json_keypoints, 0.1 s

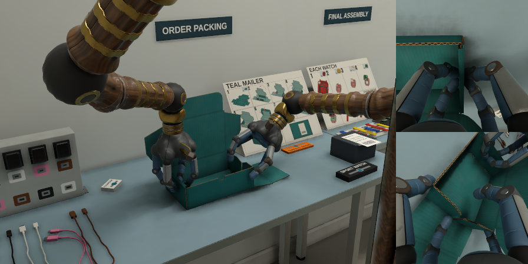R 637 -112 61, 5 77 -64, 100 -7 -1, 153, tips 0 -81 179, 45 0 179, -1 92 180, -47 1 180. L 649 119 47, 4 0 -100, -68 73 -3, 11, tips 0 14 173, 17 -2 173, 2 -17 171, -14 2 172. Base. Camera -293 558 590, 82 -46 -34, -50 -87 -4
{"right": {"points": [630.9, -203.7, 137.8, 550.0, -106.0, 61.5, 723.0, -117.6, 60.3], "thumb": [0.0, -81.0, 178.8], "index": [44.8, 0.0, 179.0], "middle": [-0.8, 92.1, 179.7], "ring": [-47.4, 1.0, 179.5]}, "left": {"points": [644.2, 119.0, 167.3, 638.7, 130.0, 46.9, 659.9, 107.2, 47.9], "thumb": [0.0, 14.2, 173.3], "index": [16.5, -2.0, 172.9], "middle": [2.3, -16.6, 170.6], "ring": [-13.7, 1.6, 172.1]}, "base": [0.0, 0.0, 0.000]}

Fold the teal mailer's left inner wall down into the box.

{"right": {"points": [631.0, -203.8, 137.8, 557.8, -106.3, 61.8, 715.5, -117.2, 60.3], "thumb": [0.0, -76.0, 179.8], "index": [44.6, 0.0, 178.4], "middle": [0.0, 85.4, 180.6], "ring": [-48.4, 0.7, 179.8]}, "left": {"points": [643.9, 117.6, 161.1, 642.4, 124.4, 40.9, 656.0, 109.7, 41.6], "thumb": [0.0, 8.6, 170.7], "index": [5.5, 1.0, 166.9], "middle": [0.2, -11.7, 168.6], "ring": [-7.7, -0.4, 168.1]}, "base": [0.1, -0.1, 0.000]}
